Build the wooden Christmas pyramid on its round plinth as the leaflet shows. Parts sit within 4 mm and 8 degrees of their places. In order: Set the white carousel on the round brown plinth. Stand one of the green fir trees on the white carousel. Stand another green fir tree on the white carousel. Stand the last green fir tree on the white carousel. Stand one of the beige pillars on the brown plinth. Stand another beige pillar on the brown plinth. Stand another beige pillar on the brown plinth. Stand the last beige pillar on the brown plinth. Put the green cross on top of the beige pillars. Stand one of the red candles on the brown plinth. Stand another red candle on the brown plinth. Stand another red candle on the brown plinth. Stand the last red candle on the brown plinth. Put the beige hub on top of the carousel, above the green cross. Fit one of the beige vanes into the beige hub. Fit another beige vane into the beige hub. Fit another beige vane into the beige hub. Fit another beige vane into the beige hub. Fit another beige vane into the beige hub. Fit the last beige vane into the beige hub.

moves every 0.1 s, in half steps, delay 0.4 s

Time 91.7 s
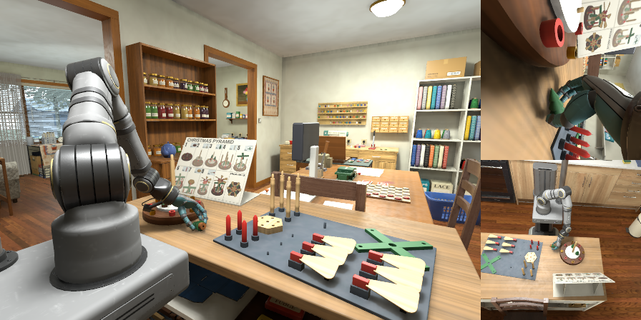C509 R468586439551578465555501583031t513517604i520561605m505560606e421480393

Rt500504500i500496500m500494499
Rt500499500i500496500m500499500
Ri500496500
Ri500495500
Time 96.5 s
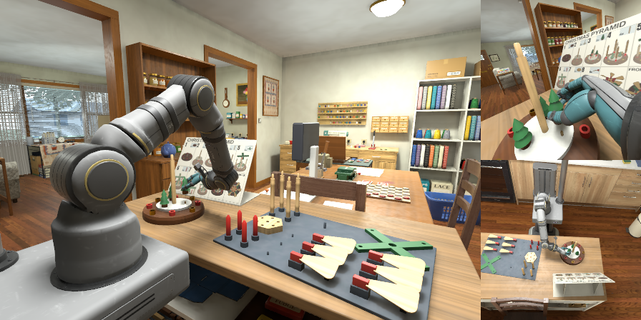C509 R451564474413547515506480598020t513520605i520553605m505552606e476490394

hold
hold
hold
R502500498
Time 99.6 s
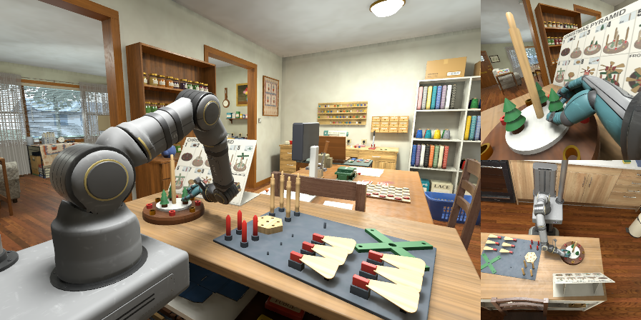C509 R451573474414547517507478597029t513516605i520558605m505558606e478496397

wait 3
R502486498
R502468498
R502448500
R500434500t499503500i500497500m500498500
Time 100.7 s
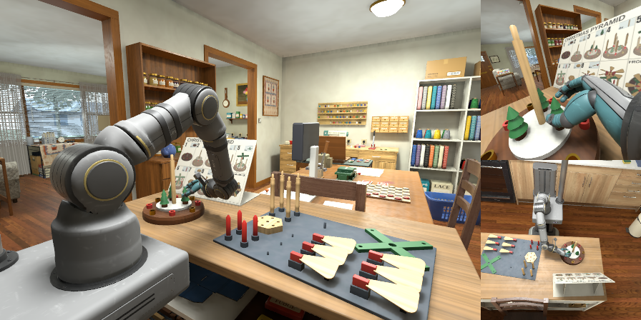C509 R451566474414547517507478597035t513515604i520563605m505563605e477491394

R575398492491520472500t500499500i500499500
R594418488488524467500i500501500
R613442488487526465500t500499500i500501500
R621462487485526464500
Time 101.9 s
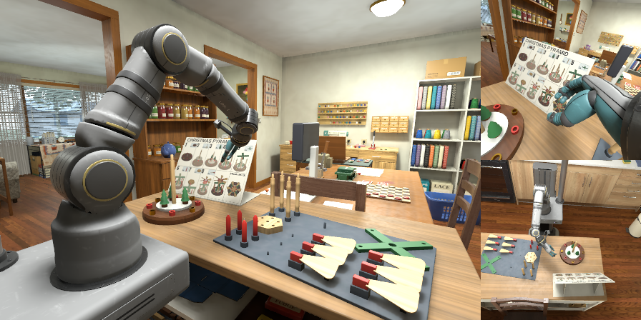C509 R494535470453584527532488594029t513518604i520560605m505560605e465469377

R628496491474528468500
R626498490474528468500
R626502492473526470500
R626506492475524473500
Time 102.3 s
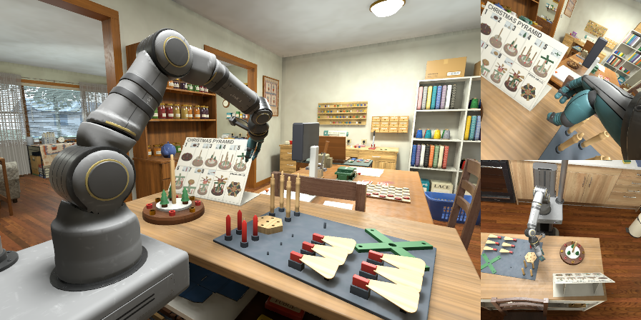C509 R516535468474594520546494589029t513518604i520560605m505560605e467472380

R618514493478520479500
R605522492485516485500
R575528494492510490500
R548530495
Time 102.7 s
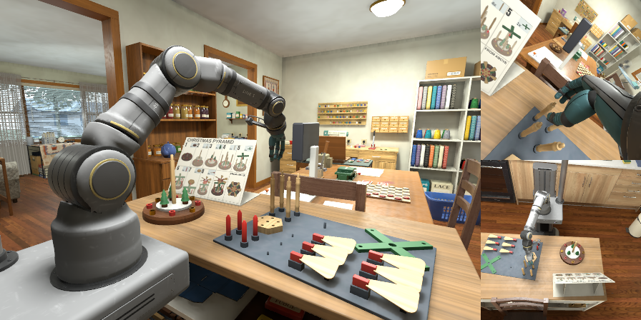C509 R541535466494600506559499580029t513518604i520560605m505560605e471479388

R521524498498500498500
R509518498
R502512500
R500508500
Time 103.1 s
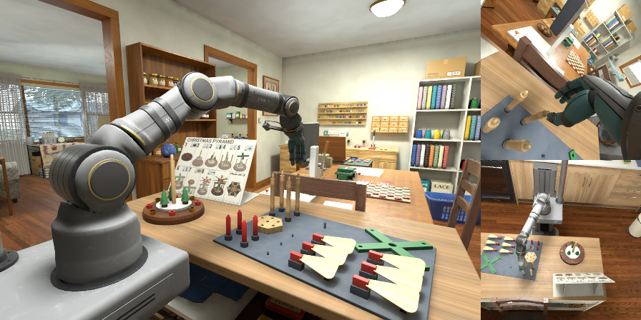C509 R553539464500600500564500577029t513518604i520560605m505560605e478490393

hold
hold
hold
hold
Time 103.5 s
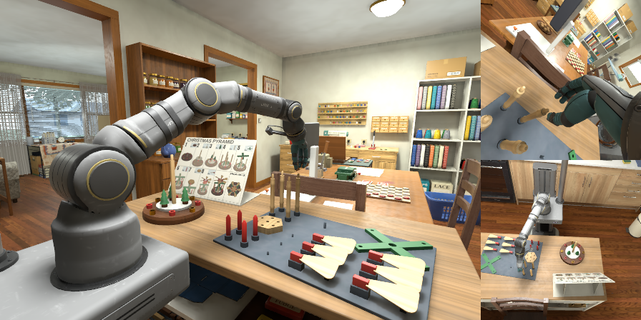C509 R554542464500600500564500577029t513518604i520560605m505560605e479491393

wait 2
R498512498
R499526496
R499550496e494504509
R500564498
R500568498
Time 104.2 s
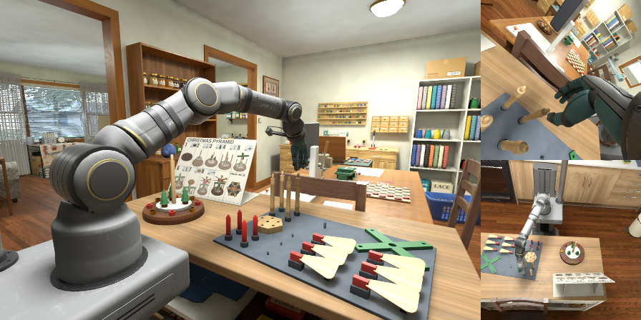C509 R554542464500600500564500577029t513518604i520560605m505560605e479491393

R500562498
R500548500
R500536500
R500522500
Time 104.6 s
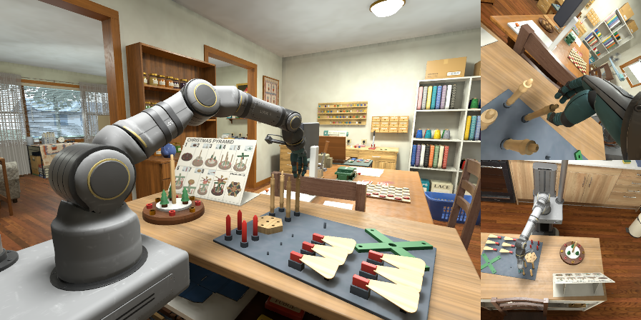C509 R554553464500600500563500577029t513518604i520560605m505560605e478493395

hold
hold
hold
Rt500505500i500494500m500496500
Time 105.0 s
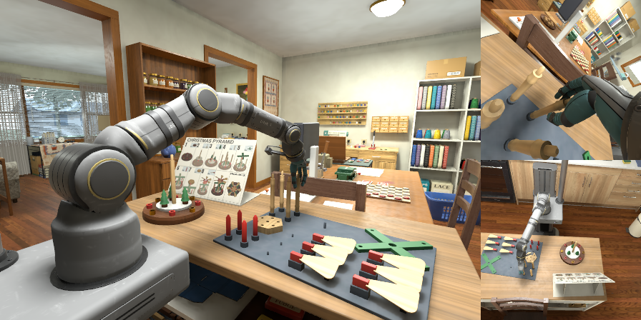C509 R554559464500600500563500577029t513518604i520560605m505560605e479494395

hold
Rt500505500i500494500m500495500
Rt500504500i500494500m500495500
Rt500504500i500494500m500495500
Rt500504500i500494500m500495500
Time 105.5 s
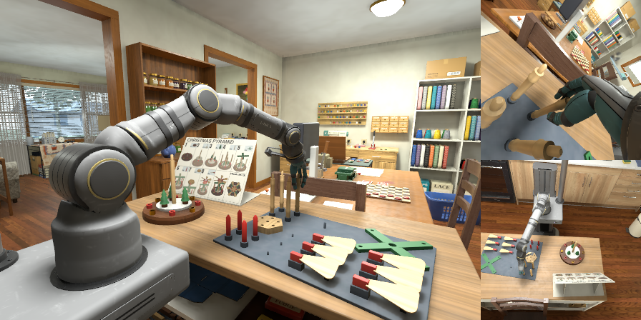C509 R554560464500600500563500577021t513522604i520555606m505557605e479495395

Rt500504500i500494500m500495500
Rt500504500i500494500m500495500
Rt500499500i500493499m501500500
Rt500505499i499498499m500499499
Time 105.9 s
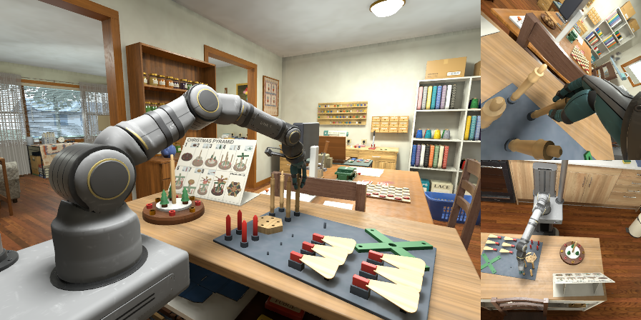C509 R554559464500600500563500577012t513526604i520549606m505552605e479494395

Rt500507498m500498499
Rm499496499
Ri500498499
hold
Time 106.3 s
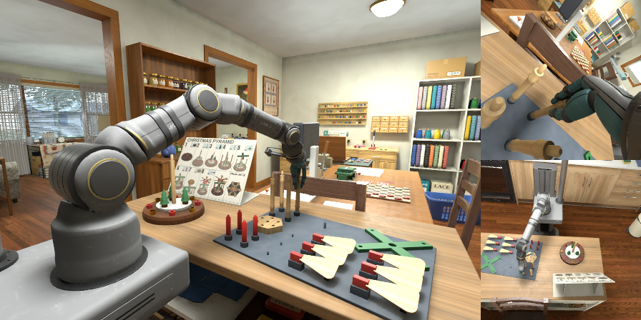C509 R554559464500600500563500577009t513526605i521544606m506550605e479494395

hold
R500484498
R500466498
R500440500
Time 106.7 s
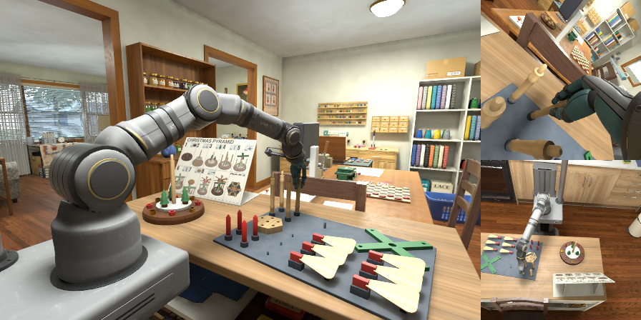C509 R554559464500600500563500577007t513528604i520545605m505550606e479494395

R498422500
R491398496
R478382489m500496498
R453380479500498500500
R429390470
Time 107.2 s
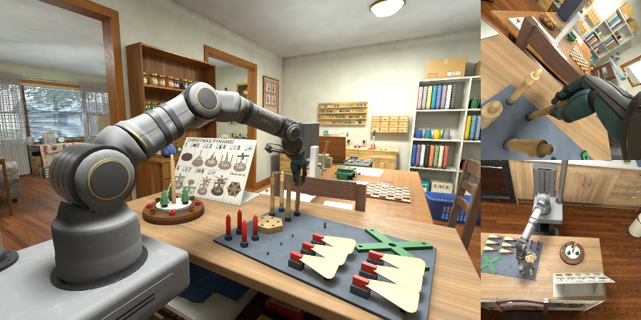C509 R554553464500600500563500577007t513528604i521545605m505550606e478492395

R404414461
R386438457500498500500t501506499m500495498
R372466456500496500500
R368486457
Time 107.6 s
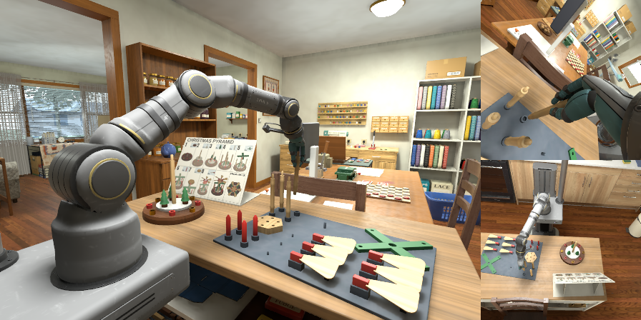C509 R549535462500600500563500578007t513528604i521545605m505550606e472482390

R365500461498496502500t500506498
R362508466498496502500
R361510470
R360512476
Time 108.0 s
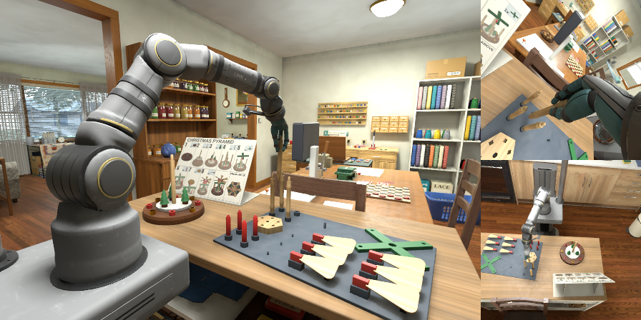C509 R530524455501600501562499578007t514528605i521545605m505550605e456467378

R361512483500498500500
R360512488500496500500
R358512494
R359512501
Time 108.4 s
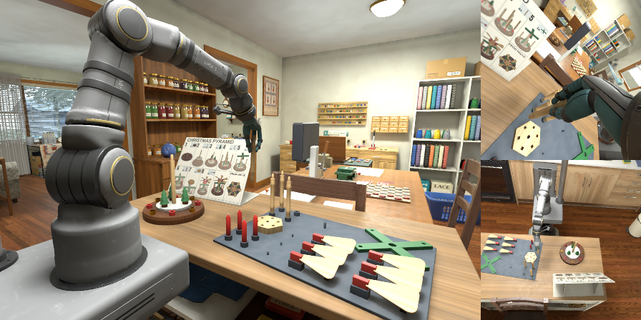C509 R507525450501600500561499580007t514528605i521545605m505550605e447460363

R362512509500498502500
R362512516500496502500
R363512522
R364512528500496500500
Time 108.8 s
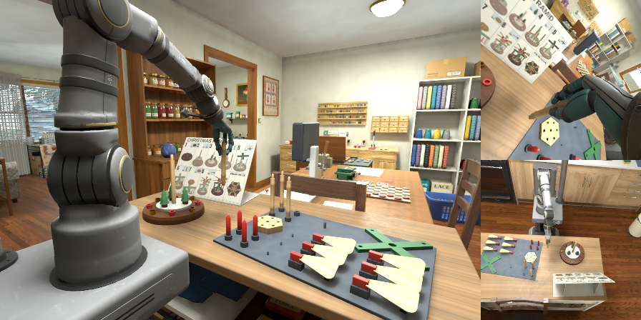C509 R483527448501600500559499581007t514528604i521545605m505550605e446459352

R364512536
R367514545500498500500
R371516554
R376522559500496500500t498506498
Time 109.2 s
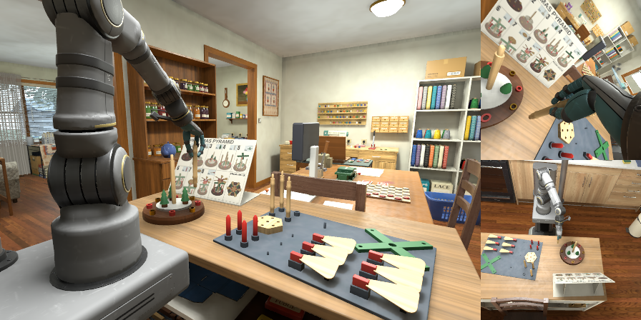C509 R459530451501600500558499582007t514528604i521545605m505550605e444459353

R384534563
R394546563e444532579
R419560551
R443564540
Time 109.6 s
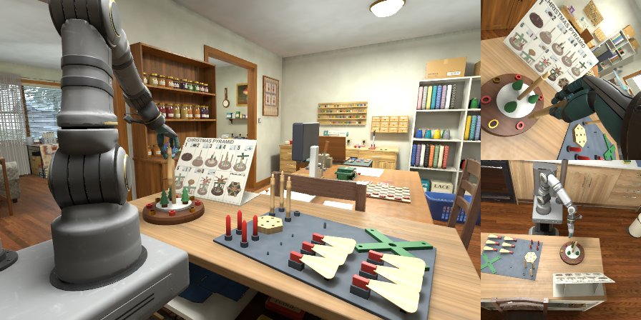C509 R436532459502600500557499582007t514528604i521545605m505550605e438461364

R471558523
R487544512
R497528504
R500518500
